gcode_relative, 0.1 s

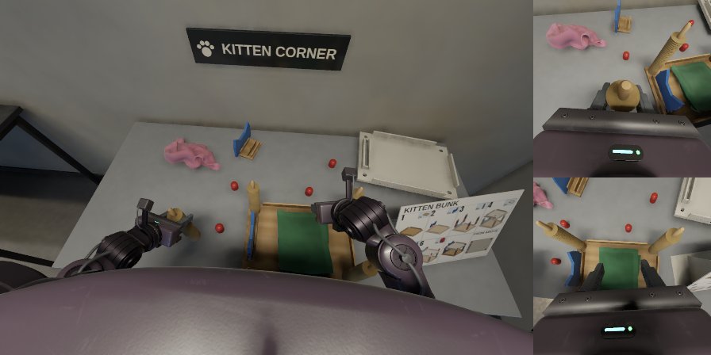R 383 -140 317, 49 8 -87, 17 -99 0, 66. L 341 286 259, 69 -19 -70, -26 -97 0, 43. Base. Camera 119 5 880, 52 5 -85, 10 -100 0

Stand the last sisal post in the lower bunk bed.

T1 G91 G1 X0.0 Y-0.5 Z-0.1
T2 G91 G1 X0.0 Y-0.4 Z0.1 A0.0 B0.0 C0.0 S32.9
M100 (base) -6.5 -19.3 0.0
